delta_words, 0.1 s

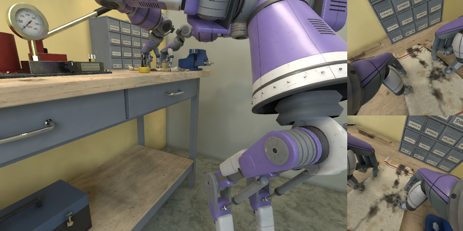R -50 8 1099, -12 97 -21, -86 1 51, 22, tips 15 21 124, 15 73 125, 7 43 74, -10 40 66. L -108 9 999, 14 97 20, 86 -1 -51, 23, tips 15 -20 124, 15 -74 125, 6 -43 74, -10 -40 66. Camera 939, 0 27 96, 100 -1 0

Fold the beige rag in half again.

R left 2 away 1 tipaway 0 open 1t500499500i500501500m500500500r500500500 L left 1 tipaway 0t500500500i500500500m500500500r500500500
